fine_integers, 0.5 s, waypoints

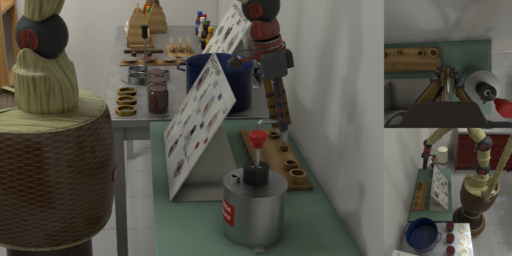R 623 -132 1015, 23 4 -97, 13 -99 -1, 10. Camera 462 -1364 1510, -4 92 -39, 100 4 1
62328,-13184,101452,-30845,-2019,-3706,1048

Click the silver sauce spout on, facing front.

50765,-23343,103384,-30967,-1999,-2936,30
